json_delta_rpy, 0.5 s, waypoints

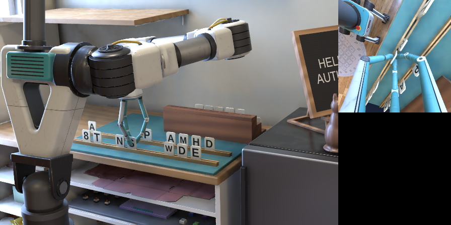R 436 -11 47, 0 0 -100, 100 -7 0, 6, tips 0 -12 199, 9 5 199, -5 3 200. Base. Camera -1032 -938 615, 85 46 -27, 46 -89 -5

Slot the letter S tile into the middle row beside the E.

{"arm": {"position": {"x": 14.9, "y": -3.7, "z": 79.2}, "rotation": {"roll": 0.0, "pitch": 0.1, "yaw": -9.8}, "grip": 0.07, "thumb": {"thumb_x": 0.0, "thumb_y": 18.7, "thumb_z": -7.1}, "index": {"index_x": -20.8, "index_y": -11.5, "index_z": -9.4}, "middle": {"middle_x": 19.1, "middle_y": -12.4, "middle_z": -11.2}}, "base": {"forward": 0.0, "left": 0.1, "turn_left": 0.0}}
